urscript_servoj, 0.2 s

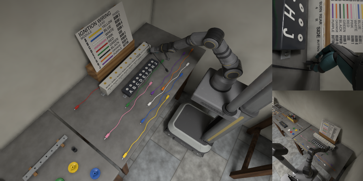R joints -25 38 -26 108 -19 -18 -12, 609 13 921, 41 -42 -81, 81 58 11, 15, tips 12 20 104, 13 59 105, 5 37 62. Torso joints 578. Base. Camera 159 859 1873, 30 -43 -85, -81 -59 1
servoj([-0.4425, 0.6615, -0.4504, 1.8782, -0.3353, -0.3168, -0.2110])
rq_move(206)
set_thumb([0.012, 0.020, 0.104])
set_index([0.013, 0.059, 0.105])
set_middle([0.005, 0.037, 0.062])
set_torso([0.578])
set_base([0.000, 0.000, 0.0000])

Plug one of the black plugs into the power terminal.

servoj([-0.3922, 0.6701, -0.4037, 1.8415, -0.4742, -0.2808, -0.2441])
rq_move(207)
set_thumb([0.011, 0.019, 0.104])
set_base([0.000, 0.000, 0.0002])
